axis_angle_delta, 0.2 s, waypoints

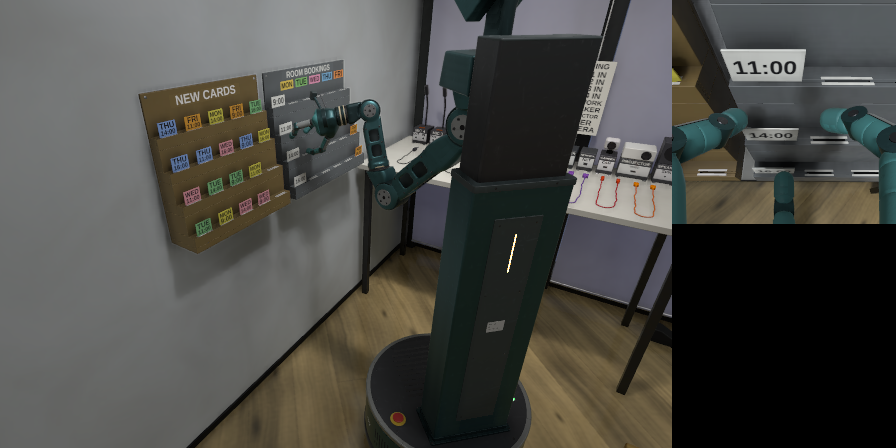R 446 392 998, 57 59 -57, 42 -81 -41, 67, tips 0 -42 152, 36 21 152, -36 21 152. Base. Camera -864 528 1367, 87 -16 -46, -19 -98 -1

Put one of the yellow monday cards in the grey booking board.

position: -6.6 9.2 1.9; rotation: 0.14 0.05 -0.99 0.6; gripper: 6.7; thumb: 0.0 0.1 0.0; index: -0.1 -0.1 0.0; middle: 0.0 0.0 0.0
base: 0.0 0.0 0.0
